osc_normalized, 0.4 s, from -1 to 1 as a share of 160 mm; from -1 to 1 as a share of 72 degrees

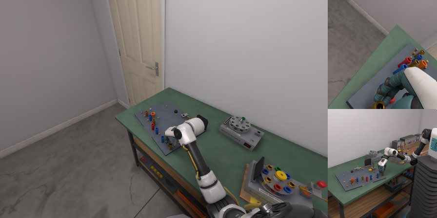R 466 -238 924, 0 0 -100, 88 48 0, 15, tips 15 30 124, 24 60 125, 6 61 125, -10 40 65, -21 39 58. Base. Head -22 38. Camera 75 -36 1524, 72 -29 -62, -38 -93 0

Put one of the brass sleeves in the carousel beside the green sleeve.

[-0.001, 0.001, 0.047, 0.000, 0.000, 0.000, 1.00, 0.006, 0.007, -0.002, -0.004, -0.015, -0.007, 0.000, -0.008, -0.004, 0.000, 0.000, -0.015, 0.006, 0.006, -0.020, 0.000, 0.000, 0.000, 0.000, 0.000]
